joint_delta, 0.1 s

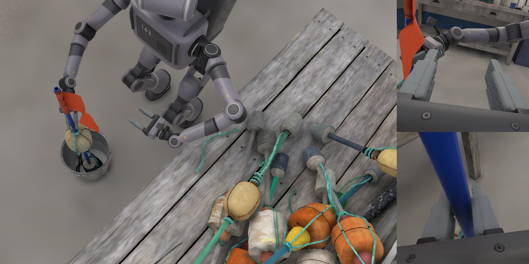R joints 53 19 -59 61 -82 24 -50, 654 -34 701, 58 74 -34, 79 -62 -1, 25. L joints 96 66 -122 100 22 53 -126, 450 189 849, 17 -98 3, -98 -17 0, 60. Torso joints 189. Camera 950 760 2450, -36 -18 -91, -66 74 11

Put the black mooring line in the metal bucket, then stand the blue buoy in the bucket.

R491495507491508500477476 L499500500500500500499500
